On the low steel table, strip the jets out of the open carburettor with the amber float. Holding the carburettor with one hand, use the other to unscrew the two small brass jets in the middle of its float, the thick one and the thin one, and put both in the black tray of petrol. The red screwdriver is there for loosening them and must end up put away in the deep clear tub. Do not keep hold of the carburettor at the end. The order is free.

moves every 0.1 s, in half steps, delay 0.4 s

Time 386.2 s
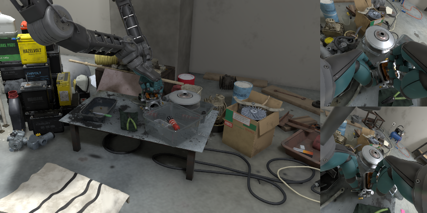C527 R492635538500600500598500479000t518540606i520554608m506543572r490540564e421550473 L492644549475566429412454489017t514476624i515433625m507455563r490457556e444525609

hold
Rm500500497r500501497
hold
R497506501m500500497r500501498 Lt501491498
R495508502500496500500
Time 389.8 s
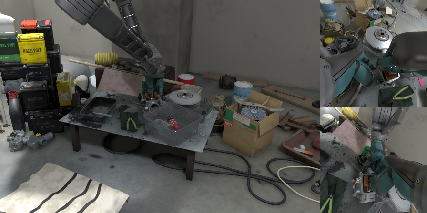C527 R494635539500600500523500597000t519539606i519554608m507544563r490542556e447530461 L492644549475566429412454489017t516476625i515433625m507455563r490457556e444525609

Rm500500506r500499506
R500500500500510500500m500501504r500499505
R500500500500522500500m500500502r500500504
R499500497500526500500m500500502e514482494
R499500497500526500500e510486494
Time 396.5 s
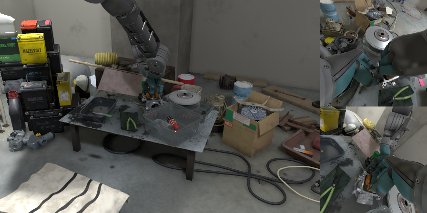C527 R493635539500600500492500600000t518540605i519552607m506544570r490541562e454519478 L492644548475566429412454488017t516475624i515432625m507455562r490457556e444525609

R496502498499526502500m500500502
R498502499500562500500e518484446
R501498498500584500500m500500502
R500496500501590498500
R497498501501592498500m500500501
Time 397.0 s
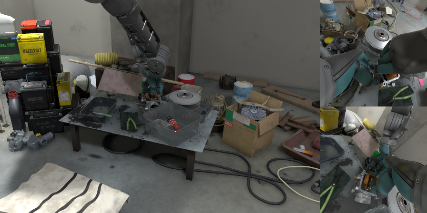C527 R494635539500600500499500600005t517533606i518562608m506544573r490540566e455518477 L492644549475566429412454489017t515475624i515432625m507455562r490457556e444525609

R496498504501592498500e470548452
R495500502500590500500e449576455
R496502496498590499500
R498500495498590499500
R500498500501590498500
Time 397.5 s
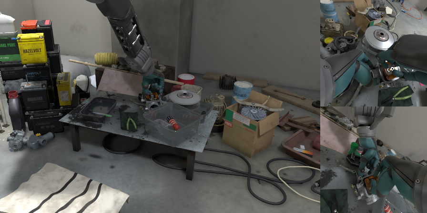C527 R493634539500600501572499569005t517533606i518562608m506544574r490540566e455520464 L492644548475566429412454489017t515475624i515432625m507455562r490457556e444525609

R499498502499590497500e467534557
R496500503498590499500
R496500504498564499500
R496502503498528499500
R501500498
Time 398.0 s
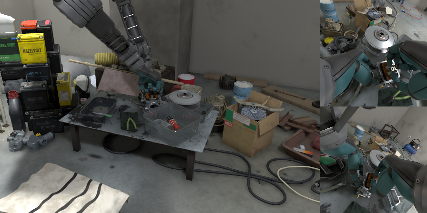C527 R492634538499600501600501494005t517533606i518562608m506544574r490540566e443535467 L492644548475566429412454489017t515475624i515432625m507455562r490457556e444525609

hold
hold
hold
R500504504
R500506504t500505500i501494500
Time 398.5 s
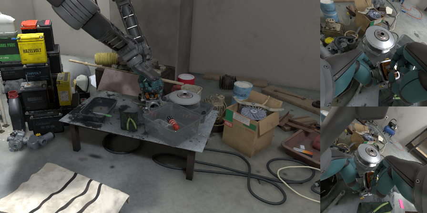C527 R492634538500600500594500465005t517533606i518562608m506544574r490540566e440537475 L492644548475566429412454489017t515476624i515432625m507455562r490457556e444525609

hold
Rt500504500i501494500
Ri500494499
Ri500500499
Rt500501500
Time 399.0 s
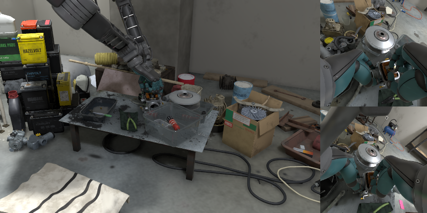C527 R492635539500600500594500465000t517536606i519558608m506544574r490540566e440537476 L492644548475566429412454489017t515475624i515432625m507455562r490457556e444525609

Rt500503500
Rt500504500
Rt500504500
Rt500501498i500497499m500500499
Rt501506495i501492496m500500497r500500498
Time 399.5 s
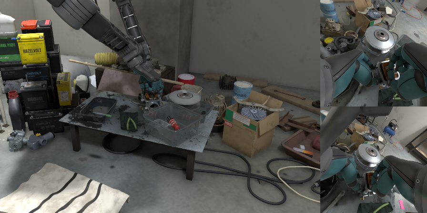C527 R492635539500600500594500466000t517539607i519556608m506544574r490540566e440537476 L492644548475566429412454489017t515476624i515432625m507455562r490457556e444525609

Rt501504497i501493497r500500497
Rt501506497m500500497
Rm500500497r500500497
Rt501507496i501493496m500500497
Rt501508496i501492496r500501498
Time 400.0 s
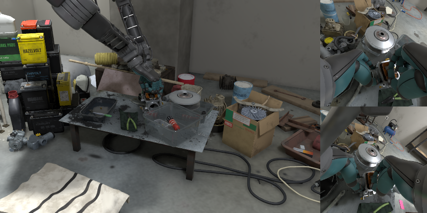C527 R492635538500600500594500466000t517541606i519555607m506544572r490540564e440537476 L492644548475566429412454489017t515476624i515432625m507455562r490457556e444525609

Rt502509495i502492495m500500498r500501498
hold
Rt502510494i502490494
R499502502
R497506501t501511493i501489493m500500499r500501499
R495508502500494500500
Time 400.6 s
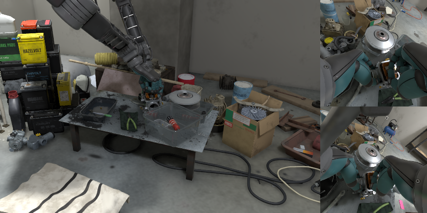C527 R492635538500600500594500466000t518541606i519555608m506544568r490541561e440537475 L492644548475566429412454489017t515476624i515432625m507455562r490457556e444525609

R495510502500464500500t501512493i501488493m500500498r500501499e512492470
R497510501500430500500t501513492r500500499e527482446
R499510497499412502500t502513492i498487492e531474437
R500510496499408502500e529470445
R498510499499408502500t504514491i502486491m500500499r500500499e531464460
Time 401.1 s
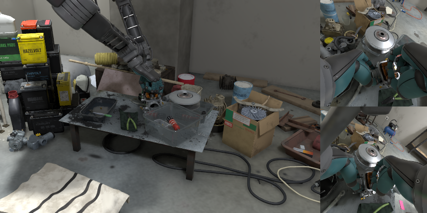C527 R492635539500600500595500470000t518541606i524554607m506544567r490542559e441536473 L492644549475566429412454489017t514476624i515432625m507455562r490457556e444525609

R499510502499408502500e535458479
R499510502499406502500t504516491i503485491m500501499r500501499e532458498 Lt501492499m500500501
R497512501501406503500 Lt501493499i501507499
R497512501501408503500t503517490i504484490m500501499r500501499 Lt501495499i501506499m500501502r500500501
R499510502500410500500e523458585 Lm500501502r500500502
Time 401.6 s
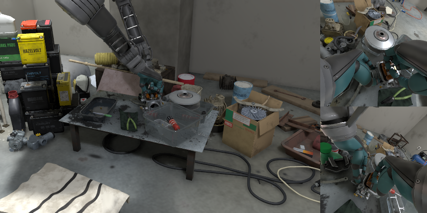C527 R493635538501600500589500546000t517541605i519555607m507544565r490542558e450527461 L492644548475566429412454489017t515476624i515432625m507455562r490457556e444525609

R497508505500408500500e498496577 Lt501493499r500501502
R493510505497412501500e475530564
R491510500496444503500t501518489m500500499r500500499e473534540
hold
R494510499 Lt500492498i500507498
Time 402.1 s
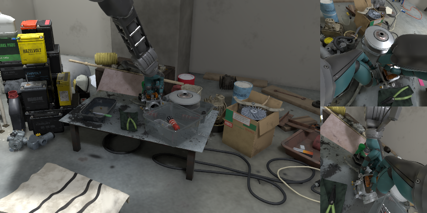C527 R494635539501600501525499597000t519540605i519555607m507545564r490543557e457516474 L492644548475566429412454489017t515476624i515433625m507456565r490457557e444525608

hold
Lr500499500
Li501507499r500499499
R495506502 Lm500500499
R495502502t500514492i503487493
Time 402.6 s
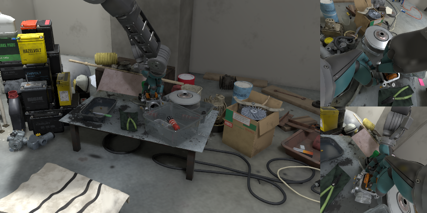C527 R494635539500600500492500600000t520540606i519555607m507545563r490543556e454520479 L492644548475566429412454489017t515476625i515433625m507456565r490458558e444525609

R496500503t500505498i501495498 Lt501491498
R497500501t500499500i500501500 Li501508498
R497500501t500496499i500503499 Lm500499499r500500499
R497500501500506500500t500495500i499505500e503500486
R500500500501536498500i499504500e511490459
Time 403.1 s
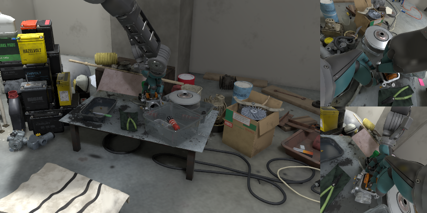C527 R494635539500600500492500600000t520541606i519555608m507545563r490543556e454519478 L492644548475566429412454489017t515476624i515433625m507456564r490457557e444525609

R501500498501570498500t499497500i499503500m500499503r500499503
R501498498500588500500t499498500i500502500m500498507r500499505
R500498500500590500500m500498507r500499505
R499500502501590498500t499498500m500499507r500499505
R496500503501590498500m500500505r500499505e468554457
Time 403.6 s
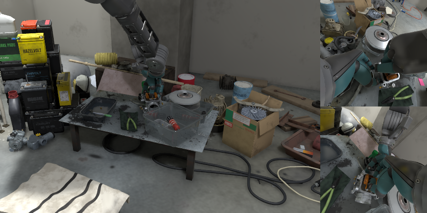C527 R494635539500600500510500600002t520536606i518559607m507545563r490543556e456517472 L492644549475566430412454489017t515476624i515433625m507455563r490457556e444525609

R496502500500590500500t499499500r500499504e449576464
R498502495498592499500r500499503
R499502497498592499500
R498500504499590497500e466540546
R498500504499590497500
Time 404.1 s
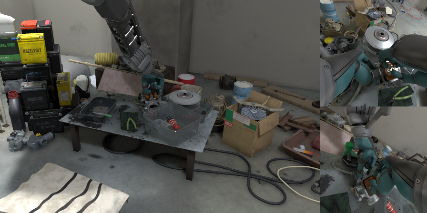C527 R493634540500600501580500560004t518533606i518561607m507543573r490541564e452525462 L492644549475566429412454489017t515476624i515433625m507455563r490457556e444525609

R498498504499584497500
R497500501498554499500
hold
R503500499
hold
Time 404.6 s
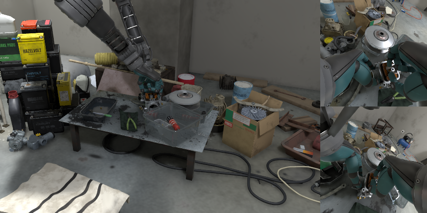C527 R492634539500600501598501480004t518533606i518561607m507543574r490540566e442536473 L492644548475566429412454489017t515476624i515433625m507455563r490457556e444525609

hold
hold
hold
R503500499t499505500i500496500
hold
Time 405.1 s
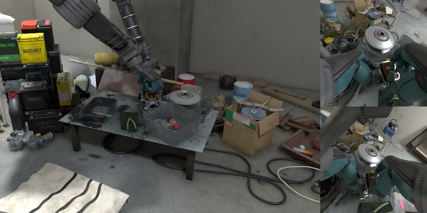C527 R492634539500600500594500465004t518533606i518561607m507543574r490540566e441537476 L492644549475566429412454489017t515476624i515433625m507455563r490457556e444525609

Rt500504500i500495500
Ri500495500
hold
Rt500501500i501495500
Rt500502501i500501500
Rt500503500i500501499
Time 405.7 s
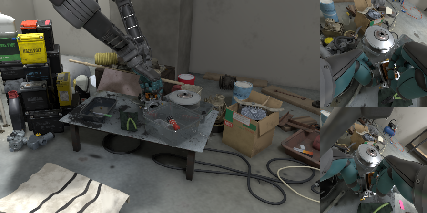C527 R492634539500600500594500466000t517538606i519556608m507543574r490540566e441536476 L492644548475566429412454489017t515476624i515433625m507455563r490457556e444525609

R496502503t500504500
Rt500501499i500497499
Rt501506496i502491496m500500498r500500498
Rt502512491i503485491m500500497r500500497
Rt503517488i504482488m500500497
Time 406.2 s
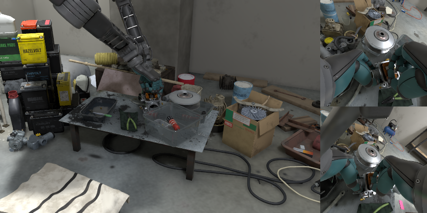C527 R492634539500600500594500465000t518541606i519556608m507543574r490540566e441536476 L492644548475566429412454489017t515476624i515433625m507455563r490457556e444525609

Rt502517488m500500497r500500497
Rm500500497r500500497
Rm500500497
Rm500500497r500500497
Rm500500497
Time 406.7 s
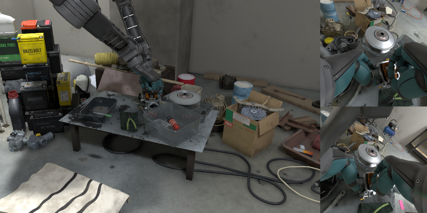C527 R492634539500600500594500465000t518540607i519555608m507543570r490540563e441536476 L492644549475566429412454489017t515476624i515433625m507455563r490457556e444525609

hold
Rt502513491i503486491m500500498r500500498
Rt501505497i501495497m500500501r500501500
Rt500499500i500501500r500500501
Rt500496500i500503500
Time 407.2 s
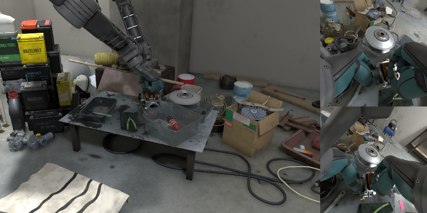C527 R492634539500600500594500466000t518540607i519555608m507543565r490540558e441536476 L492644549475566429412454489017t515476624i515433625m507455563r490457556e444525609

Rt500494501i499505500
Rt500494500i499506500m500500504r500500503
Rt500496500m500500506r500500505
Ri500502500r500500505
hold
R501500498m499500502r500500502
R499500497
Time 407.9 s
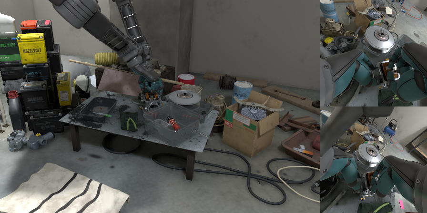C527 R492635539500600500594500466002t518535607i518560608m507543569r490540561e441537476 L492644548475566429412454489017t515476624i515433625m507455563r490457556e444525609

R501500498m500500502
hold
Rt500505500i500495500
hold
Ri501495500
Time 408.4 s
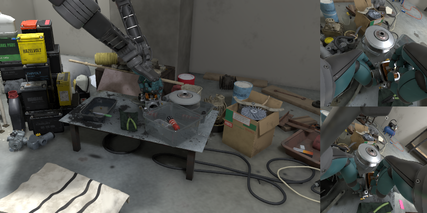C527 R492635538500600500594500465004t518533607i518561608m506543573r490540566e441537475 L492644548475566429412454489017t515476624i515433625m507455563r490457556e444525609

Ri501495500
Ri501495500
Rt500501500i500498500
Rt500503500i500500499
Rt500504500
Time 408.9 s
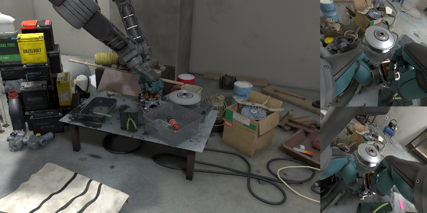C527 R492635538500600500594500465000t518538607i519556608m507543574r490540566e441537475 L492644548475566429412454489017t515476624i515433625m507455563r490457556e444525609

Rt500500499i500498499
Rt501503497i501494497m500500499r500500499
Rt501509493i502488493m500500497r500500497
Rt503516489i504483488
Rt502517489i503482488m500500497r500500497
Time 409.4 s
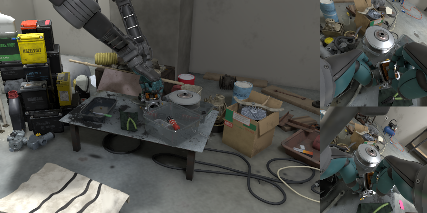C527 R492635538500600500594500465000t518541607i519555608m507543574r490540566e441537475 L492644549475566429412454489017t515476624i515433625m507455563r490457556e444525609

Rt502517488m500500497r500500497
Rm500500497
R496502500m500500497r500500497
R493508501m500500497r500501497
R492512503500494500500e502498501
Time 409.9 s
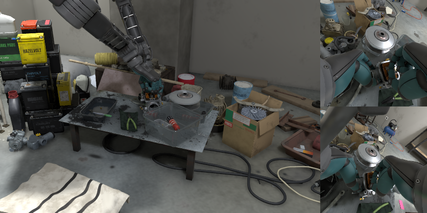C527 R492634538500600500594500465000t518540606i519554608m507543571r490540562e441537475 L492644549475566429412454489017t515476624i515433625m507455563r490457556e444525609

R492514503502456501500m500500497r500501498e515488470
R495514502499414502500e528478438
R495516497499394502500m500500497r500501498e533468434
R495516497499390502500e535462448
R493514501499388502500e530462466
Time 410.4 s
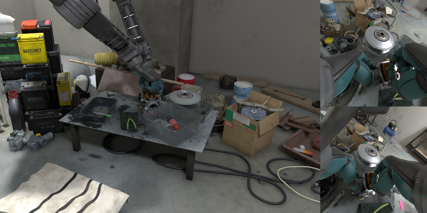C527 R492635539501600500595499470000t518540606i519554608m507543567r490541558e442535473 L492644549475566430412454489017t514476624i515433625m507455563r490457556e444525609

R491514505499388502500m500502499r500501500e534458494
R490514506501394503500e540446537
R492516503501400503500e533446572
R492514503500404500500e512472580
R491512505498406499500e486512569
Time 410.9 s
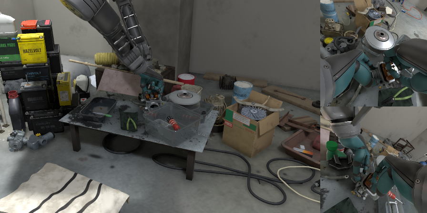C527 R494635538501600500580500561000t519539606i519554608m507543563r490542556e452524461 L492644548475566429412454489018t514477624i515433625m507455563r490457556e444525609

R490512502497420501500e471538555
R490514497496456503500
hold
hold
R494508499
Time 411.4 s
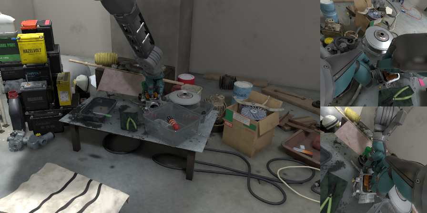C527 R494635539501600501504499600000t519539605i519553607m507545563r490543556e455519476 L492644548475566429412454489017t515477624i515433625m507455563r490457556e444525608

R496502500t501514492i502487492
R496500500t500505498i501495498
Rt500499500i500501500e500504491
R498500499t500496500i499503499
R498500499500504500500t500494501i499505500
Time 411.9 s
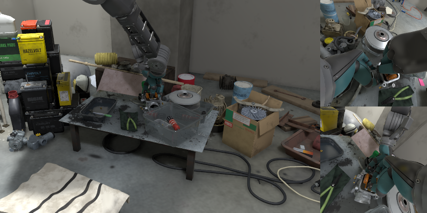C527 R494635540500600500493500600000t519539606i519553608m507545563r490543556e454519478 L492644549475566429412454489017t515477624i515433625m507455563r490457556e444525609

R501500498500536500500t500496500i499507500m500499502r500499501
R501500498500570500500t499498500m500499505r500499505
R499498497501588498500m500499506r500497506
R499498497501592498500m500500506r500498507
R500500500501590498500m500500506r500499505
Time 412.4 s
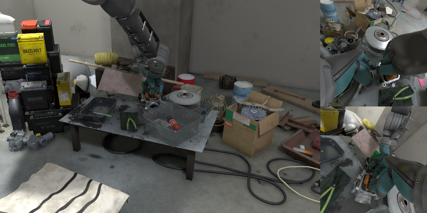C527 R494635539500600500496500600001t519535607i519557607m507545563r490543556e455519474 L492644549475566429412454489017t515476624i515433625m507455563r490457556e444525609

R499500502500590500500t500499500m500500505e477540471
R496500503500590500500r500500502e455568469
R495502497498590499500e444578486
R496502496498590499500
R499500497499590497500
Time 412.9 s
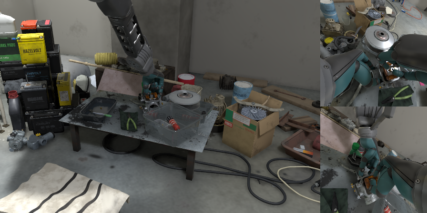C527 R493634539500600501569500572004t518534606i518561607m507544572r490540564e455519464 L492644549475566429412454489017t515476624i515433625m507455563r490457556e444525609

R502500501499590497500e465534561
R499500502498584499500
R498500504498554499500
R499500502
hold
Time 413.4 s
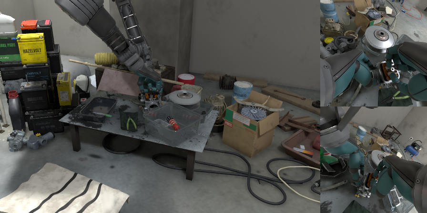C527 R492634538499600501600501497004t518533606i518561607m507544574r490540566e443534469 L492644548475566429412454489017t515476624i515433625m507455563r490457556e444525609

hold
hold
hold
R502500501
Rt500505500i500496500
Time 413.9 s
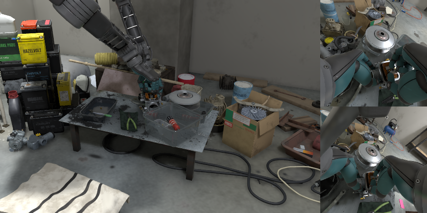C527 R492634538499600500594501465004t518533606i518561607m507544574r490540566e441536475 L492644549475566429412454489017t515477624i515433625m507455563r490457556e444525609

R503500499
Ri500496500
Ri501495500
hold
Rt500501500i501495500m499500501
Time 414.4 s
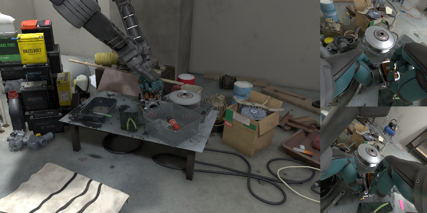C527 R492634538500600500594500466000t518536606i518558608m507544574r490540566e441536475 L492644548475566429412454489017t515476624i515433625m507455563r490457556e444525608

Rt500502500i499500500
Rt500503500
Rt500504500
Rt500500499i501498499
Rt501506495i502491495m500500498r500500498 Lt499491498
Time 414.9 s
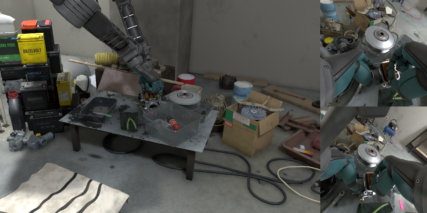C527 R492634538500600500594500466000t518539606i519554608m506544574r490540566e441536475 L492644548475566429412454489017t515476624i515433625m507455563r490457556e444525609

Rt502513491i503485490m500500497r500500497
Rt502517489i503483488
Ri503483488m500500497r500500497
Rt502517488m500500497r500500497
Ri504482487m500500497
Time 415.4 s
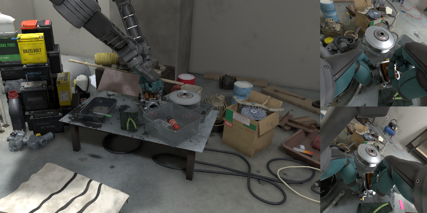C527 R492634538500600500594500466000t518540606i520554608m506544573r490540564e441536475 L492644548475566429412454489017t515476624i515433625m507455563r490457556e444525609

Rm500500497r500500497
hold
Rm500500497r500501497
hold
R496502498m500500497r500501498
R496502498500502500500
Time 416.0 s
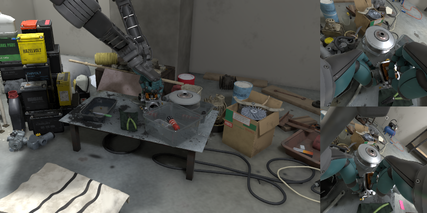C527 R492634538500600500594500466000t518540606i519554608m506544568r490540559e441536475 L492644549475566429412454489017t515476624i515433625m507455563r490457556e444525608

Rm500501497r500501499
R496502498500500500500 Lt501491499
hold
R495506497
R490512497
